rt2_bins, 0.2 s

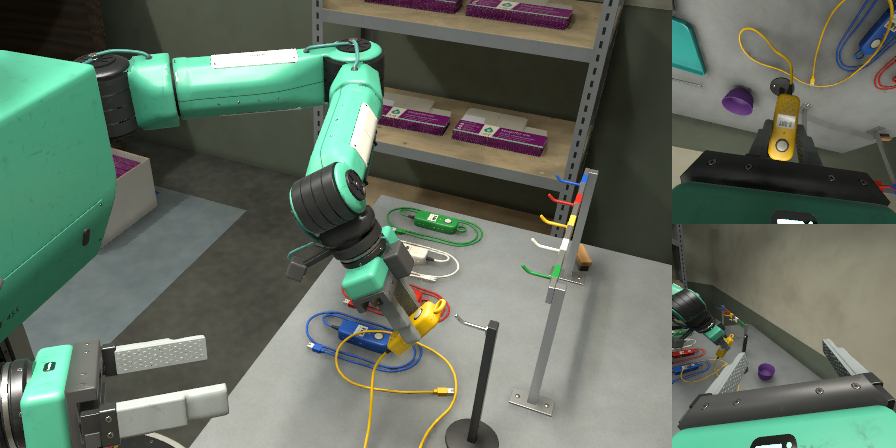R 533 -243 410, 78 62 -7, 58 -69 43, 110. L 627 100 194, 56 4 -83, -10 100 -2, 34. Camera 758 -552 805, -28 77 -57, 94 35 1

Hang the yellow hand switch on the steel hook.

0 128 128 128 128 128 128 0 129 127 128 128 128 128 255
